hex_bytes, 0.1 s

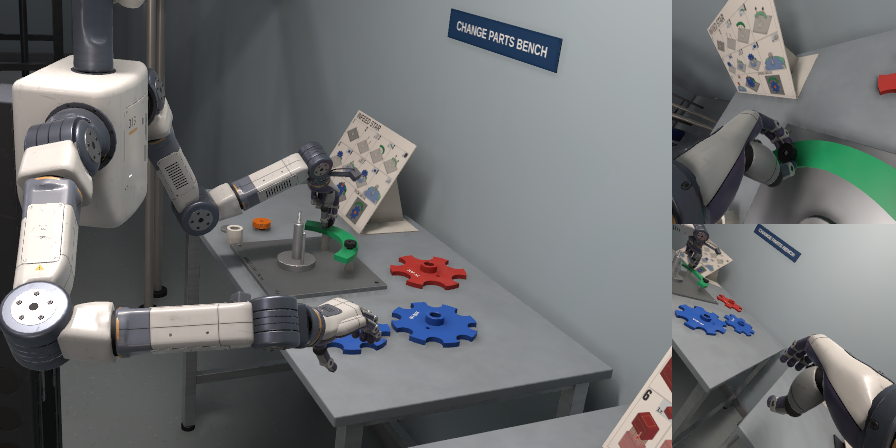R 71 674 1220, 33 86 38, 56 -50 65, 56, tips 15 11 125, 21 82 126, 4 82 125, -12 83 122, -27 85 109. L 43 792 2121, 0 100 0, -28 0 -96, 23, tips 15 -28 124, 24 -65 125, 6 -66 125, -10 -40 63, -21 -40 56. Base. Camera 887, 3 35 94, 100 -8 0

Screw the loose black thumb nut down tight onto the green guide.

8008008008008008006B58008008008008008008008008008008008008008008008008008008007FFA08EB08008008008008008008008008008018017EE7FC7F97F1800800800
